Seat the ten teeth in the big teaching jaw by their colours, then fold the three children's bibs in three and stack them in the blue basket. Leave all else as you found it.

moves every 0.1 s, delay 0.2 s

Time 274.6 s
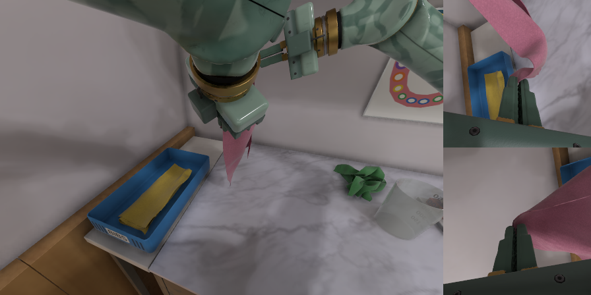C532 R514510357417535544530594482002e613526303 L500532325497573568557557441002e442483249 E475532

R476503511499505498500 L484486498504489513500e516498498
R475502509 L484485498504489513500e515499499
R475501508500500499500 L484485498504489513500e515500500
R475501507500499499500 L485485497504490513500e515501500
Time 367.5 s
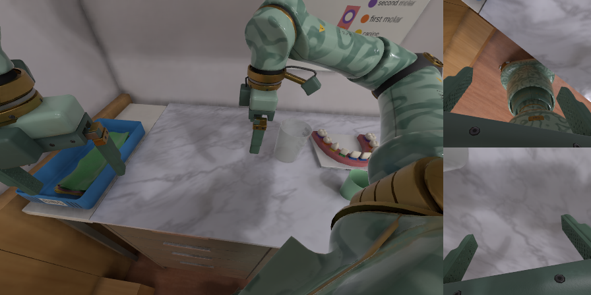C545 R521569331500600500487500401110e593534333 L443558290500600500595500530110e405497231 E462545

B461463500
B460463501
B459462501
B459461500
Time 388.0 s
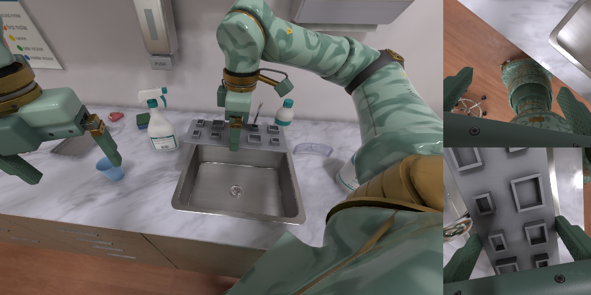C545 R509570333501600500487501401095e578535341 L440558295499600500595501530110e402497234 E462545

hold
L501499499500500500500 B499499500
B495495500
B488490499
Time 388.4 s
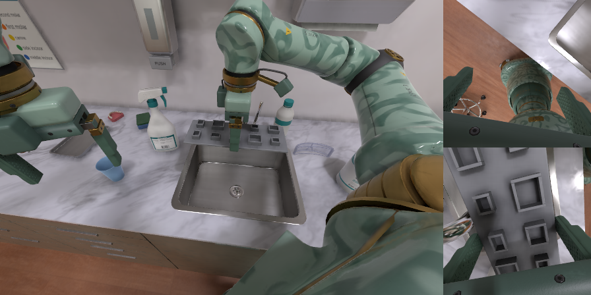C545 R509570333501600500487501401095e579534341 L440557295500600500595500530110e402497233 E462545

L502498498 B481484499
R503497498500500501500 B475478498
B470473498
B467470498
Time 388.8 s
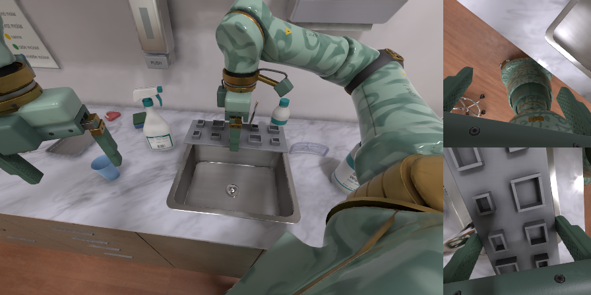C545 R509570333501600500487500401095e581534340 L440557295500600500595500530110e404497233 E462545

B465469498
B464468498
B465469498
B466470498
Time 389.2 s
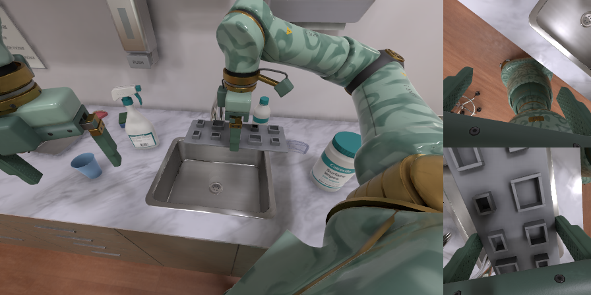C545 R509570333500600500487500401095e581534340 L440557295500600500595500530110e405497233 E462545

B470473498
B475478499
B481483499
B487489499
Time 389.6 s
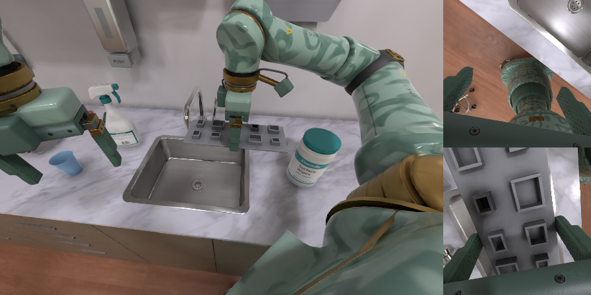C545 R509570333500600500487500401095e580534340 L440557295500600500595500530110e403497233 E462545

hold
hold
hold
hold
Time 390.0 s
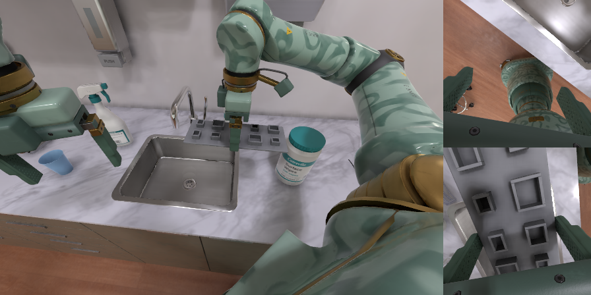C545 R509570333500600500487500401095e578534340 L440557295500600500595500530110e401497233 E462545

hold
R510498505
R518499512
R528499520500499500500
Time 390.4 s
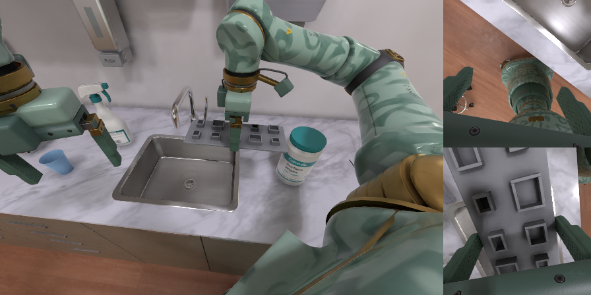C545 R509570333500600500487500401095e578534340 L440557295500600500595500530110e402497233 E462545

R534499524
R537499526500499500500
R537500527
R537501528
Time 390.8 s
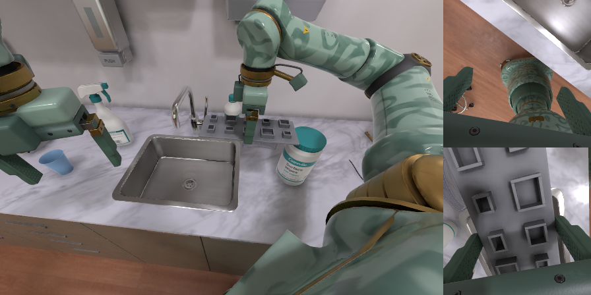C545 R522571342500600500488500401095e593535333 L440557295500600500595500530110e402497233 E462545

R536501528
R536502528
R535502529
R535503529
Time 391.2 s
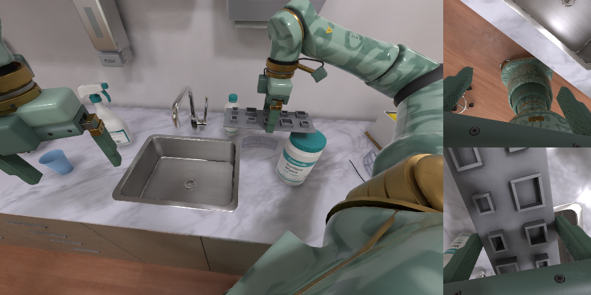C545 R537572354500600499489499401095e602537326 L440557295500600500595500530110e402497233 E462545

R535504529
R535505530
R534505530
R532508530
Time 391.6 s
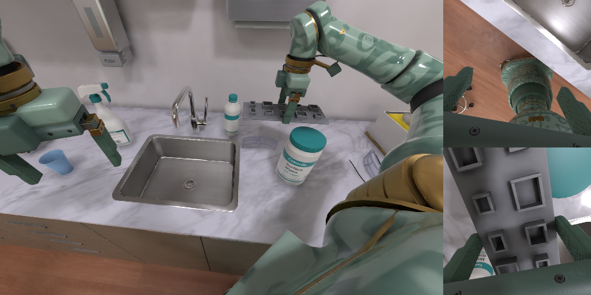C545 R552574367499600499489499401095e606538322 L440557295500600500595500530110e402497233 E462545

R530512530501499499500
R527517530
R524521531
R520525531
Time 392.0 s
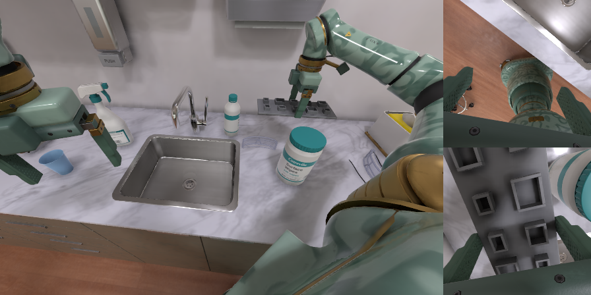C545 R566579380500600500489500401095e606539322 L440557295500600500595500530110e402497233 E462545

R517528529
R514531527
R513533526
R511535523
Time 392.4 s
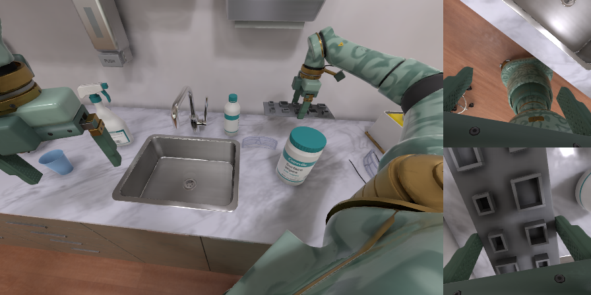C545 R574591393500600500489499401095e601540327 L440557295500600500595500530110e402497233 E462545

R508538519
R504541513e484509511
R502541508
R500534504
